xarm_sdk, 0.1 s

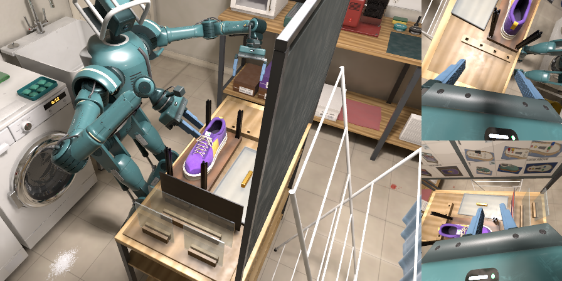R 471 -333 350, 75 7 -65, 10 -100 1, 35. L 539 177 251, -1 -50 -86, -100 0 1, 110. Base. Camera 705 -1061 1028, -18 70 -69, 96 27 2
right.set_servo_cartesian([470.8, -332.7, 349.8, 178.8, -49.2, 6.5])
right.set_gripper_position(274)
left.set_servo_cartesian([539.0, 176.6, 250.6, 179.1, -30.2, -89.6])
left.set_gripper_position(847)
base.move(0.0, 0.0, 0.0)

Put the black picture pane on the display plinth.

right.set_servo_cartesian([480.0, -353.1, 319.0, 179.9, -44.5, 0.1])
left.set_servo_cartesian([539.0, 176.7, 249.9, 179.0, -30.2, -89.5])
